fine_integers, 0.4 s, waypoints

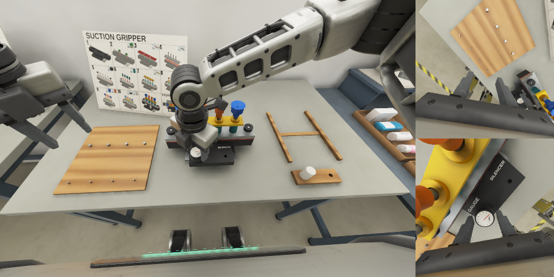R 338 17 78, 2 0 -100, -66 -75 -1, 50. L 313 272 204, 0 0 -100, 64 -77 0, 51. Base. Head -3 52. Camera 115 -4 423, 61 -3 -79, -5 -100 0
33773,1735,7757,-29335,11106,-287,4991,31252,27228,20422,29499,10681,1,5100,0,0,0,-533,9088

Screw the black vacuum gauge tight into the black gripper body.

33727,1742,7765,-31383,-986,-293,4991,31257,27223,20418,29501,10673,15,5100,-12,2,0,-527,9077
